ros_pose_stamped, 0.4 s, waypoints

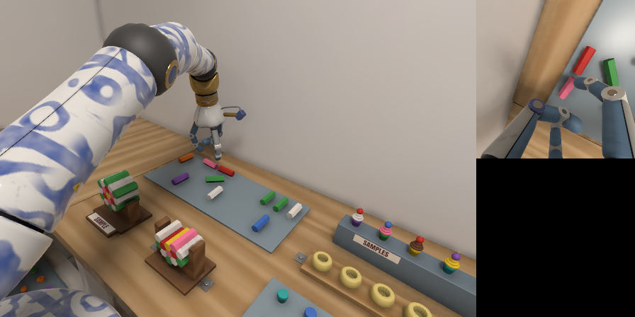R 708 152 878, 17 -5 -98, -96 23 -18, 58, tips 0 29 102, 36 21 146, -36 20 147. Base. Camera 81 -240 1252, 79 39 -48, 47 -88 7
pose: {position: {x: 0.7078, y: 0.1516, z: 0.8780}, orientation: {x: -0.617, y: 0.782, z: -0.074, w: 0.049}}
gripper: {position: 0.0582}
thumb: {thumb_x: 0.0000, thumb_y: 0.0286, thumb_z: 0.1024}
index: {index_x: 0.0358, index_y: 0.0206, index_z: 0.1465}
middle: {middle_x: -0.0360, middle_y: 0.0204, middle_z: 0.1468}
base: {forward: 0.0000, left: 0.0000, turn_left: 0.000}

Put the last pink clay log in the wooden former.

pose: {position: {x: 0.7059, y: 0.1515, z: 0.8730}, orientation: {x: -0.617, y: 0.782, z: -0.074, w: 0.050}}
gripper: {position: 0.0577}
thumb: {thumb_x: 0.0000, thumb_y: 0.0289, thumb_z: 0.1029}
index: {index_x: 0.0358, index_y: 0.0207, index_z: 0.1464}
middle: {middle_x: -0.0360, middle_y: 0.0210, middle_z: 0.1468}
base: {forward: 0.0000, left: -0.0002, turn_left: 0.000}
